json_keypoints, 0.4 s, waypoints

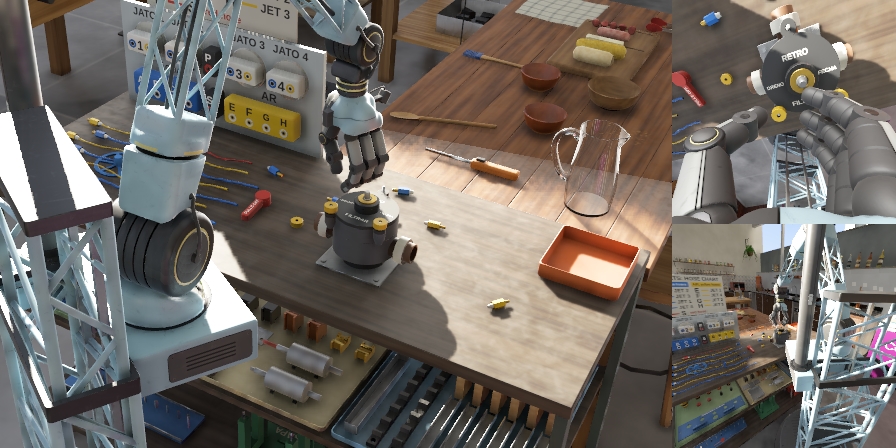R 543 236 1034, 0 0 -100, 18 -98 0, 40, tips 0 -33 176, 30 29 178, 0 31 178, -30 30 178. Base. Camera -321 -1158 2010, 43 71 -56, 87 -50 4
{"arm": {"points": [542.7, 235.6, 1153.9, 537.4, 265.3, 1033.9, 548.2, 206.4, 1033.8], "thumb": [0.0, -32.6, 176.1], "index": [30.3, 29.5, 177.7], "middle": [0.0, 30.5, 177.8], "ring": [-30.3, 29.6, 178.0]}, "base": [0.0, 0.0, 0.000]}

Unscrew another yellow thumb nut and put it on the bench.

{"arm": {"points": [562.7, 153.2, 1129.2, 576.4, 179.1, 1009.1, 549.4, 125.7, 1009.4], "thumb": [0.0, -33.2, 176.0], "index": [30.3, 29.0, 177.6], "middle": [0.0, 30.4, 177.8], "ring": [-30.3, 29.5, 177.8]}}
